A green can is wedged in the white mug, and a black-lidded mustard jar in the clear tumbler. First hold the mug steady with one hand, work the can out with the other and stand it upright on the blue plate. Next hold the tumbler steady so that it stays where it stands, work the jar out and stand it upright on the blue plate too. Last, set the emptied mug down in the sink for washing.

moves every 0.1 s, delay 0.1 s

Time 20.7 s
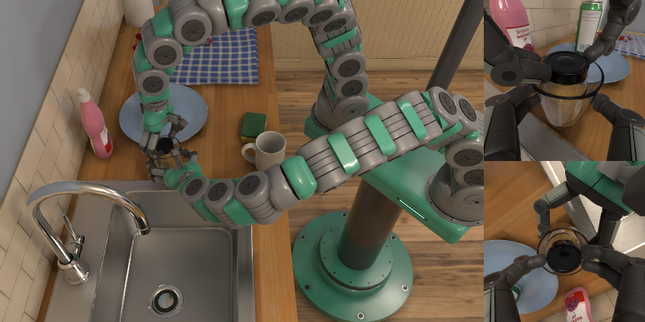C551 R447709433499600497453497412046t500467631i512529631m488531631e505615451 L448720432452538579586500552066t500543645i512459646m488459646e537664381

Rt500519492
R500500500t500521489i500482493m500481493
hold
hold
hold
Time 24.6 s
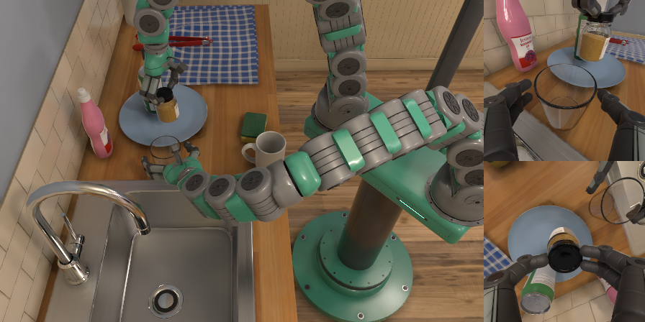C551 R446696468499600497453497412042t500470631i512529631m488529631e507605473 L449714431452538579585500552103t500561645i512441647m488441647e538660381

R499525513 L515464497497498497500
R500522507 L523469498494496494500
R500516502 L534475500491495492500
R500511500 L543483501488494489500
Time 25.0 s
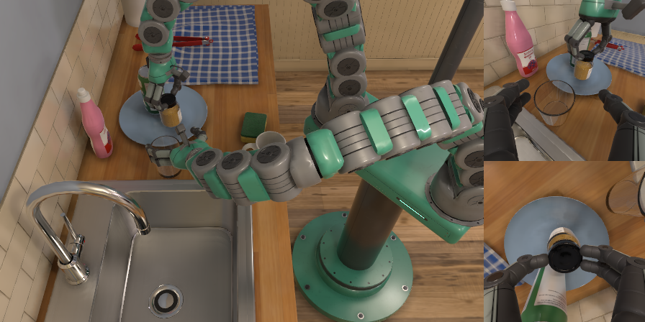C551 R446707473499600497453497412042t500470631i512529631m488530631e504609476 L456700430451545574583499556106t500562645i512439647m488439647e547645379

R500506500 L549488502487493487500
R500503500 L549491502486493487500
L543493502487494489500
L535495501489495490500
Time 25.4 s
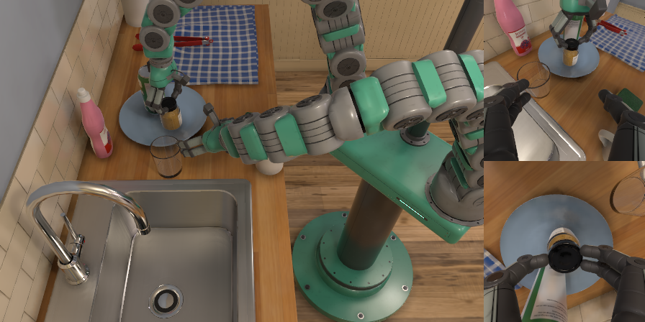C551 R446710473499600497453497412042t500471631i512529631m488530631e503611475 L476695430452565559576497565106t500562645i512439647m488439647e564622386

L525496501493497493500
L515499501496498495500
L506499501
hold
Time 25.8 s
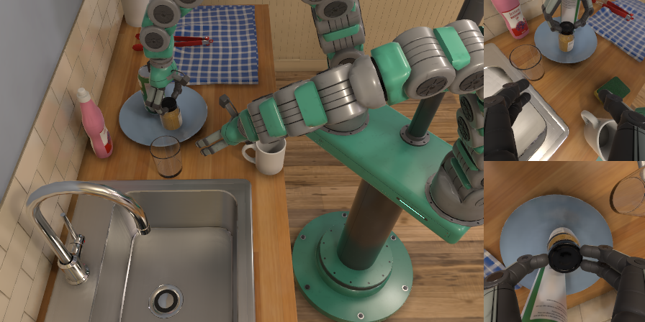C551 R446710473499600497453497412042t500471631i512529631m488530631e503611475 L485694430455574550572497569106t500562645i512439647m488439647e572613395

hold
R500500500t500516491i500486495m500485494
Rt500506498i500495499m500495499
Rt500499500i500501500m500501500
Rt500499500
Rt500498500i500502500m500502500
